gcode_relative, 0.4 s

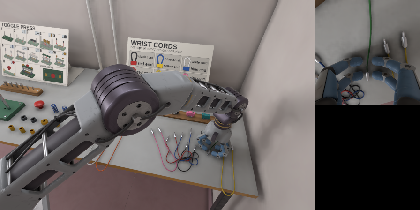R 1017 -8 -3, -5 -2 -100, 41 -91 0, 18, tips 18 -17 130, 18 17 130, -18 18 131, -18 -17 130. Camera 601 -259 622, 38 63 -67, 87 -49 3

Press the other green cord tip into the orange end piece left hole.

G91 G1 X-0.3 Y0.7 Z-0.3 A0.0 B0.0 C0.0 S10.9
M100 (thumb) 0.0 3.9 -0.5
M100 (index) 0.0 -5.0 0.0
M100 (middle) 0.0 -6.1 -0.9
M100 (ring) 0.0 5.2 0.0
